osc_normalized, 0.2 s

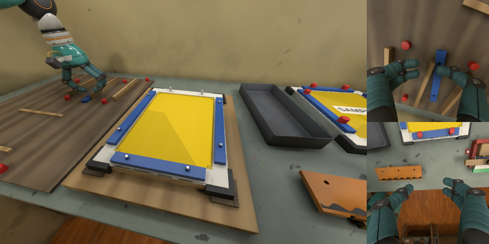R 334 -428 203, 0 0 -100, 1 -100 0, 60, tips 0 -39 145, 12 38 146, -12 38 146. L 522 422 38, 2 -7 -100, -26 96 -8, 30, tips 0 24 129, 12 -23 130, -12 -23 130. Base. Head 12 41. Camera 191 17 247, 74 15 -66, 20 -98 0

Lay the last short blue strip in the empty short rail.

[0.000, 0.000, 0.000, 0.000, 0.000, 0.000, 0.05, 0.000, 0.000, 0.000, 0.000, 0.000, 0.000, 0.000, 0.000, 0.000, 0.005, 0.008, -0.056, -0.001, 0.001, 0.014, 0.52, 0.000, 0.000, 0.000, 0.000, 0.000, 0.000, 0.000, 0.000, 0.000, 0.000, 0.000, 0.000, 0.000, 0.000]
